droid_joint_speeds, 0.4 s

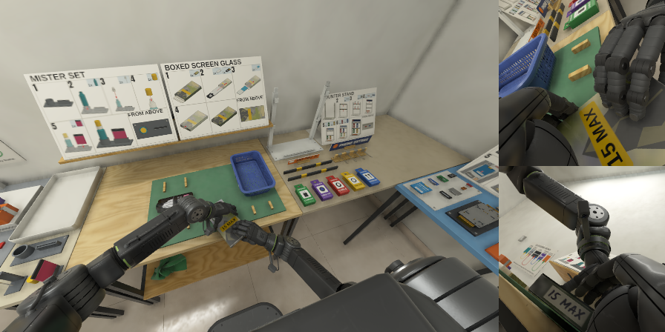R joints -12 17 -17 84 139 -49 -130, 398 -61 19, 53 71 -47, 28 38 88, 42, tips 12 12 104, 18 67 105, 4 67 106, -11 67 103, -23 69 92. L joints 44 23 -73 87 57 -48 -8, 464 -33 24, -5 -2 -100, -41 91 0, 81, tips 12 14 102, 18 -92 103, 3 -89 105, -10 -89 102, -23 -85 87. Torso joints 769. Base. Camera 129 -25 662, 67 -22 -71, -31 -95 0

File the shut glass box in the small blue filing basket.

[0.00, 0.00, 0.00, 0.00, 0.00, 0.00, 0.01, 0.49, 0.000, 0.000, 0.000, 0.000, 0.000, 0.000, 0.000, 0.000, 0.000, 0.000, 0.000, 0.000, 0.000, 0.000, 0.000, 0.01, 0.00, 0.00, 0.02, -0.01, -0.02, 0.02, 0.05, 0.000, 0.000, 0.000, 0.000, 0.000, 0.000, 0.000, 0.000, 0.000, 0.000, 0.000, 0.000, 0.000, 0.000, 0.000, 0.000, 0.000, 0.000, 0.000]
